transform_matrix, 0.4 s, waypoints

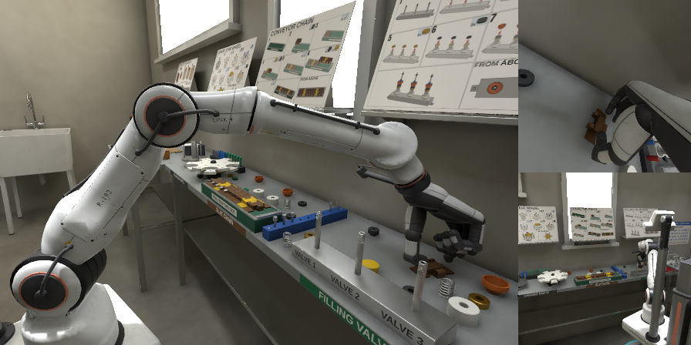R 621 -508 20, -12 -16 -98, 81 -58 0, 27, tips 23 33 155, 23 101 156, 9 62 105, -14 57 94, -30 55 85. Base. Camera -39 -573 364, 72 64 -25, 67 -75 1
matrix: 0.572 0.811 -0.119 0.621 0.795 -0.585 -0.159 -0.508 -0.199 -0.003 -0.980 0.020; gripper: 0.027; thumb: 0.023 0.033 0.155; index: 0.023 0.101 0.156; middle: 0.009 0.062 0.105; ring: -0.014 0.057 0.094; little: -0.030 0.055 0.085
base: 0.000 0.000 0.000

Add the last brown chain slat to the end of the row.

matrix: 0.564 0.816 -0.125 0.619 0.800 -0.578 -0.164 -0.506 -0.206 -0.007 -0.978 0.013; thumb: 0.023 0.032 0.155; middle: 0.009 0.062 0.106; little: -0.030 0.055 0.084
